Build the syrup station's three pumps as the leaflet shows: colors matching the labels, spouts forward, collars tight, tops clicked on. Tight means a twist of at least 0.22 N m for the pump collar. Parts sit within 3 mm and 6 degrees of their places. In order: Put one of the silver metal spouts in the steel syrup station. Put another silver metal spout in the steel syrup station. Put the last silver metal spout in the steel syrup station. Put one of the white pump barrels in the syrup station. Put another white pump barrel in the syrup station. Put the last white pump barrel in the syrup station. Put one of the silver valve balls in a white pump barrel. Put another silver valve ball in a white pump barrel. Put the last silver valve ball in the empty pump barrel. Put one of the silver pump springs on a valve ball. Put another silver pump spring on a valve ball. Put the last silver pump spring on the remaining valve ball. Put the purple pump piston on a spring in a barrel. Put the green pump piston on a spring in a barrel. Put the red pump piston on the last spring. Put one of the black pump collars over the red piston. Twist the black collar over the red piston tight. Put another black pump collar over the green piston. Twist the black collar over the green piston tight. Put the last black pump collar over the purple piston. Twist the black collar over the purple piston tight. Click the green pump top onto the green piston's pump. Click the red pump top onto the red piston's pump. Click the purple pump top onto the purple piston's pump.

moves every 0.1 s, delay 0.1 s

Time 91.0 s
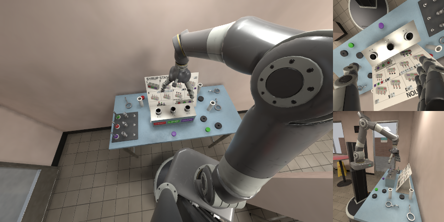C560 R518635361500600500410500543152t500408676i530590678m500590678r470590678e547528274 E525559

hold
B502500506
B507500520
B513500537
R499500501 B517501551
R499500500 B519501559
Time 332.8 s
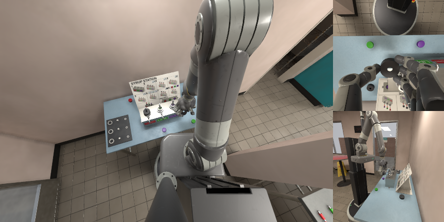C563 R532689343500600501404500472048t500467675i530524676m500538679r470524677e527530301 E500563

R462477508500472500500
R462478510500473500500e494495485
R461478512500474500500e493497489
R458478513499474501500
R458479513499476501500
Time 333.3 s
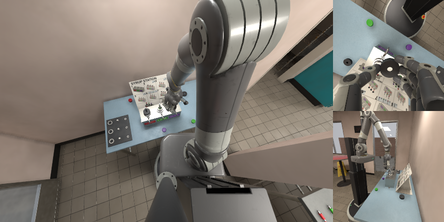C563 R511677348501600501432501427048t500467675i530524676m500538679r470524677e523527291 E500563

R460484512500480500500
R463491511500483500500
R471502509500487501500
R481512506500492501500
R491514503500496501500
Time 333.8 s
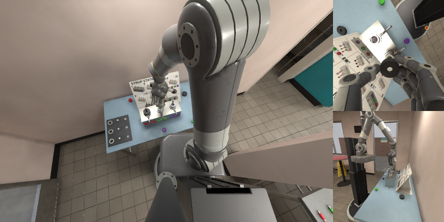C563 R490670354501600500463500407048t500467675i530524676m500538679r470524677e519529293 E500563

R498511501500498501500
R501506500
hold
hold
hold
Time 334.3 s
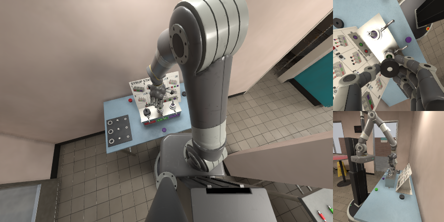C563 R488675355500600500467500405048t500467675i530524676m500538679r470524677e516531297 E500563

R500501500
R499503500
R499505500
R500506500
R500506500
R500505499
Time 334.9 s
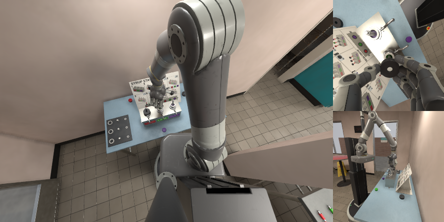C563 R487677355500600500467500405048t500467675i530524676m500538679r470524677e515532299 E500563

R500505500
R500505500
R500505500
R501506500
R501505500
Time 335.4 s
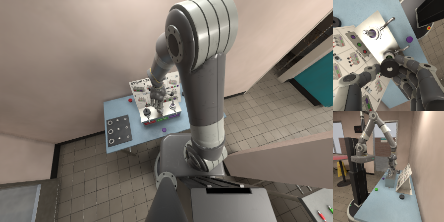C563 R487680355500600500467500405048t500467675i530524676m500538679r470524677e514533301 E500563

R500502500
hold
Rt500512497i500500501m500481496r500498499
hold
R500502500500500499500
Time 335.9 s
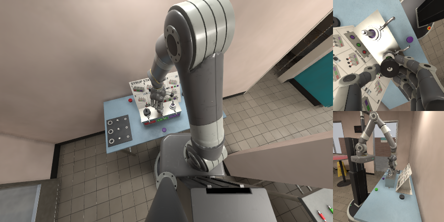C563 R487682355500600500467500405048t500467675i530524677m500538679r470524677e514533302 E500563

R500507500
R500513500i500499499
R501520500r500499500e490509512
R501524500e488512514
R500522500
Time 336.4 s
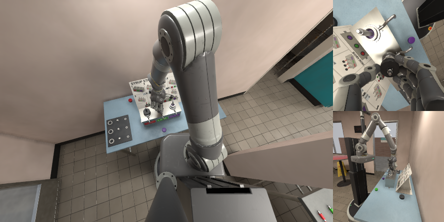C563 R487689355501600499467500405048t500467675i530524677m500538679r470524676e511536305 E500563

R500516500
R500510500
R500507500
hold
hold
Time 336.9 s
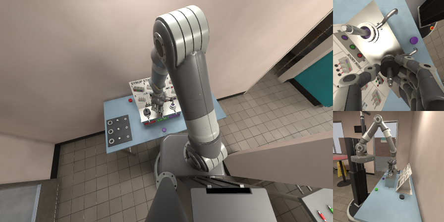C563 R487696355501600500467500406048t500467675i530524677m500538679r470524676e507540311 E500563

hold
R500501500500514500500
R500501500500529500500
R500501500500542500500
R501501499500551500500e483502491
R501501499500555500500
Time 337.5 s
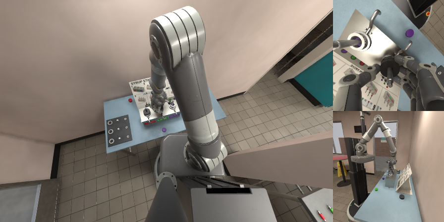C563 R488696355500600499433500425048t500467675i530524677m500538679r470524676e505541309 E500563

R500501499500555500500
R500501499500556500500e480504488
R500501499500556500500
R500501499500555500500
R500501499500555500500e477507486
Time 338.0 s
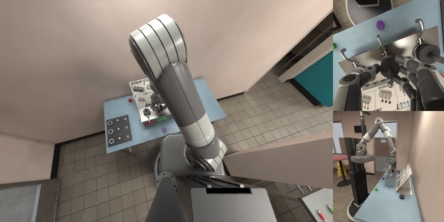C563 R488696354499600500402500522048t500467676i530524677m500538679r470524676e495542303 E500563

R500501499500555500500
R499501499500556499500
R499501499500556500500
R499501499500555500500e474513484
R499501500500555500500
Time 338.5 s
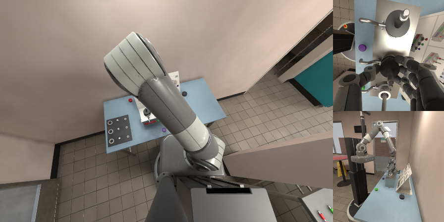C563 R488696353499600500472500596048t500467676i530524677m500538679r470524676e483546295 E500563

R499501500500556500500
R500501500500555500500i500501500r500499499
R499502500500555500500e472522482
R499501500500556500500
R499501501500556499500
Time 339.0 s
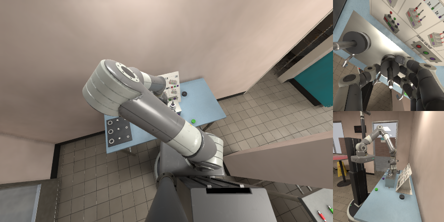C563 R487696353500600500570500572048t500467676i530525677m500538679r470524676e468556286 E500563

R500501501500555500500t500513497i500499500m500480495r500498500
R500501501500555500500t500510498i500498500m500485497r500499500e478527486
R500501501500556500500t500503499i500499500m500495499
R500501501500554500500t500499500i500501500m500501500r500501500
R500501501500545500500t500498500i500503500m500502500r500502500
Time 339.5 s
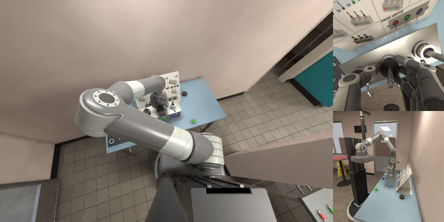C563 R486696354500600500596500473048t500467676i530524677m500538679r470524676e456570279 E500563

R500501500500534500500r500502500
R500501500500519500500
R500500500500506500500
hold
R501500500
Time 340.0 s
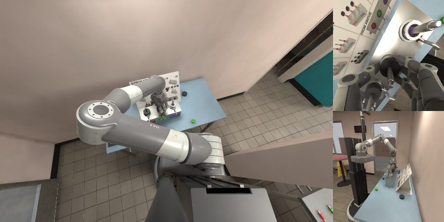C563 R486696354501600500569500428053t500465676i530527677m500540679r470526676e452577276 E500563

Rt500496500i500505500m500503500r500505500
R500499500t500490500i500513501m500507500r500514501
Rt500490500i500513501r500514501
R500499500t500494500i500510501m500502499r500511501
R500499500500498500500m500497499r500506501
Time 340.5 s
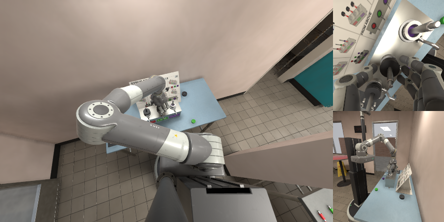C563 R486696354501600500569500428066t500457676i530538678m500546679r470537677e452577276 E500563

R501499499500486500500e503495502
R503500499500472500500
R502500499500459500500i500501500
R501500499500450501500
R500499500500447500500e518475512
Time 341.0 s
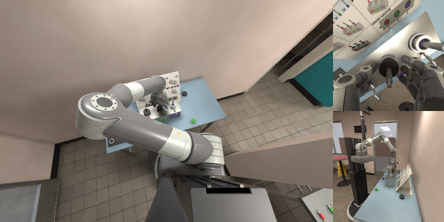C563 R487696354500600500596500471063t500456676i530541678m500543678r470541678e455571278 E500563

R500499500500446500500
R500500499500445500500
R501500499500446500500e520479513
R501499499500446500500
R500499499500446500500
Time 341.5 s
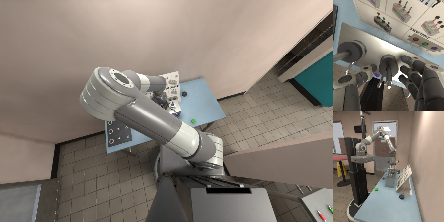C563 R487696354500600500572500569063t500456676i530542678m500543678r470541678e467558286 E500563

R501500500500446500500
R501500500500446500500e522486513
R501499500500446500500
R500499500500446499500
R501500501500446499500
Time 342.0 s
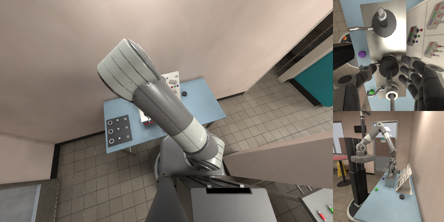C563 R487696354500600500475500597063t500456676i530542678m500543678r470541678e480548294 E500563

R501500500500446500500e521491514
R500500500499447500500
R500500500499446500500
R501500501500446500500
R501499501500446500500e519495510
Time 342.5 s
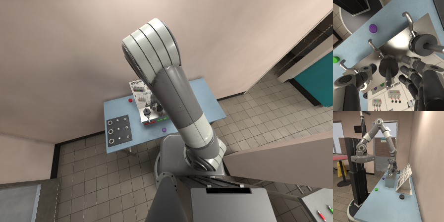C563 R488696354500600500403500526063t500456676i530542678m500543678r470541678e492543302 E500563

R500499500500446500500
R499500500500446500500
R500500501500447500500e516498510
R500500501500448500500t500504500i500496500m500496500r500496500
R500501500500456500500t500505500i500495500m500495500r500495500
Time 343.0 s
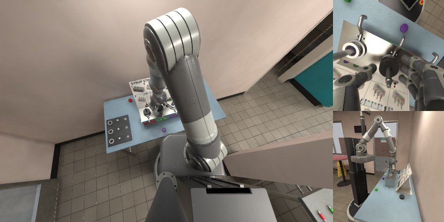C563 R487696354500600500430500429063t500456676i530542678m500543678r470541678e503541307 E500563

R500502500500467500500
R500502500500482500500t500505500i500495500m500495500r500495500
Rt500505500i500496500m500495500r500496500
R500500500500500500500t500501500i500499500m500499500r500500501
R501500500500503500500t500503500i500499500m500499500r500499500
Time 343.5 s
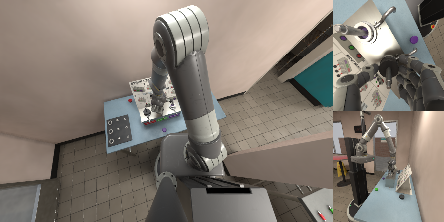C563 R487697354500600501465501406052t500462676i530535678m500537678r470535678e507541311 E500563

R501500500500514500500t500508498i500497499m500496499r500497499
R500500500500528500500t500513497i500495499m500493499r500494498e490501495
R500500499500541500500t500511497
R500500499500550500500t500510498i500495500m500491499r500495500e482502490
R500500499500554500500t500508498i500497500
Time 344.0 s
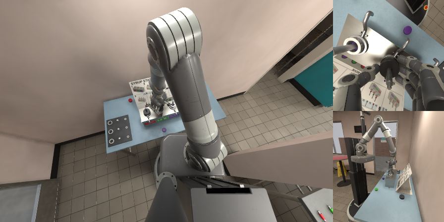C563 R488697354500600500425500434048t500466675i530531677m500538678r470530677e504541309 E500563

R499500499500555500500t500506499i500499500m500493499r500499500
R499500499500555500500t500504499i500501500m500494499r500501500e480504487
R499500499500555500500t500502500i500502500m500495499r500503500
R499500499500554500500t500501500i500503501r500503501
R499500500500554500500t500501500m500496500r500503501e477507486
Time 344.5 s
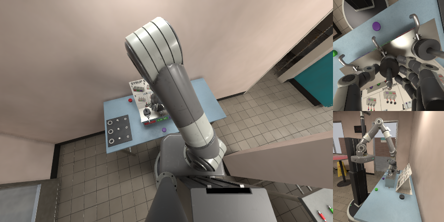C563 R488697354500600500406500534049t500465676i530530677m500537678r470530677e494543303 E500563

R499501500501554500500
R499501499501554500500i500501500
R500501499500554500500e476511486
R500501500500554500500m500497499
R499501500500555500500
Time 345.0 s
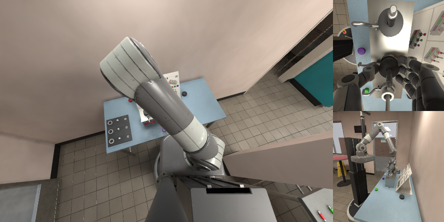C563 R487697353500600500483500599050t500463676i530532678m500537679r470532678e481548295 E500563

R500500500500554500500e476517485
R500500500500554500500
R499500500500554500500t500504500
R500500501500554500500m500496500e476521485
R500501501500555500500i500499500r500499500
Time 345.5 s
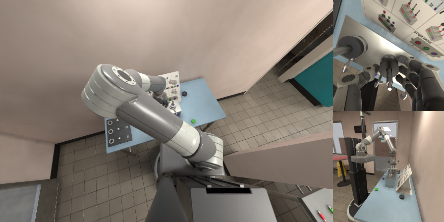C563 R487697354500600500578500563050t500464676i530532678m500537678r470532678e468557287 E500563

R500501501500555500500t500503499
R500500501500554500500t500502499i500501500m500497499r500501500
R501501500500554500500i500501500r500501500e480527486
R501501500501553500500t500501500
R500500500500544500500
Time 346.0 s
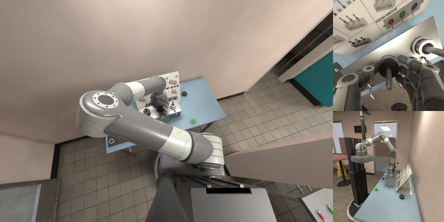C563 R487697354500600500593500463050t500463676i530533678m500536678r470532678e456571280 E500563

R501500500500533500500t500503500i500499500m500496500r500499500
R501500501500519500500t500504499
hold
hold
Rt500502500m500497500
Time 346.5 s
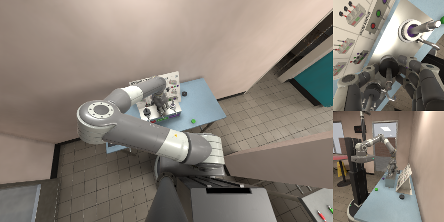C563 R487697354500600500569500428050t500464676i530532678m500537679r470532678e452578277 E500563

R500499500t500501500m500499500
Rt500499500i500501500m500501500r500501500
R501499500500498500500t500498500i500503500m500502500r500503500
R501498500500486500500t500496500i500504500m500503500r500504500
R500498500500472500500t500495500i500505500m500505500r500505500
R500499499500459500500t500494500i500508500r500508500e511481507
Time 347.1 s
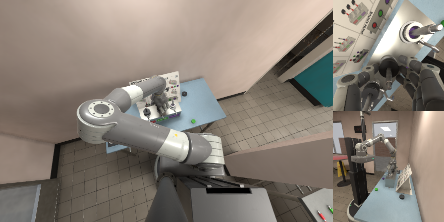C563 R487697354500600500576500435054t500462676i530534678m500539679r470534678e453576277 E500563

R500500499500450500500r500507500
R500500499500446500500m500501500
R501499500500446500500m500500499
R500499500500446500500e520478512
R500500499500446500500
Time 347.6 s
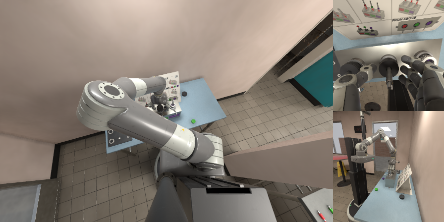C563 R487697354500600500597500523063t500456676i530541678m500542679r470541678e462563283 E500563

R500500499500446500500
R501499500500446500500e522481515
R501499500500446500500
R500500499500446500500
R501500500500446500500
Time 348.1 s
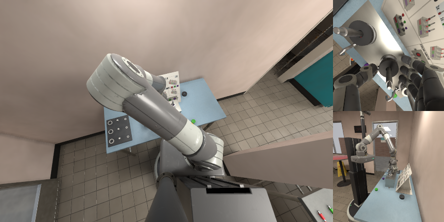C563 R487697354500600500528500596063t500456676i530542678m500542678r470542678e474552291 E500563

R501500500500446500500e521489513
R501499500500446500500
R500500500500446499500
R501500501500446500500
R501500501499446500500
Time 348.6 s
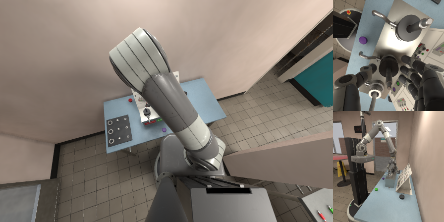C563 R487696354500600501430500571063t500456676i530542678m500542678r470542678e487545299 E500563

R501499500500446500500e518495511
R500499500500446500500
R500500500500447500500
R500500501500446500500
R500500501500446500500
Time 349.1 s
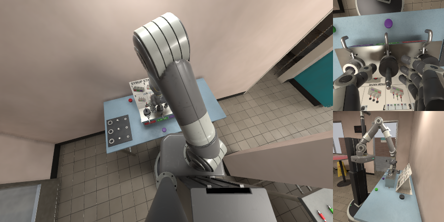C563 R488696354500600500404500473063t500456676i530542678m500542678r470542678e499542306 E500563

R499500500500448500500t500505500i500496500m500496500r500496500e515499509
R500501500500456500500i500495500m500495500r500495500
R500502500500467500500t500505500
R500502500500482500500t500506500i500495500m500495500r500495500
Ri500496500m500495500r500496500
